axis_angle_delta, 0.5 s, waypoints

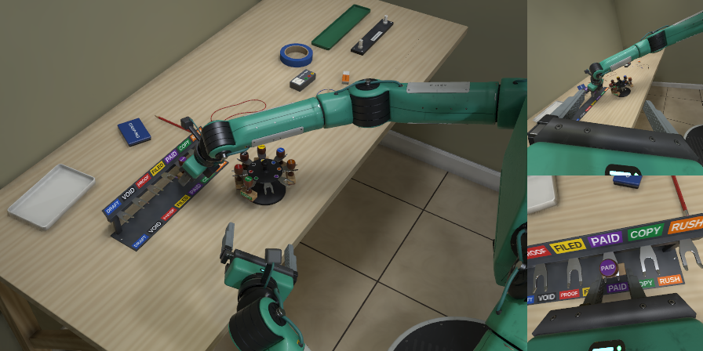R 885 -64 43, 51 -13 -85, -24 -97 0, 39. L 569 265 277, 32 -93 -20, -88 -21 -42, 110. Camera 333 922 1129, 24 -68 -70, -94 -33 0

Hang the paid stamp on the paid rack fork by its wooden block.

right position: 0.1 -0.1 -0.1; rotation: -0.66 -0.66 0.35 0.1; gripper: 5.2
left position: 0.0 0.0 0.0; rotation: 0.62 -0.76 -0.18 0.1
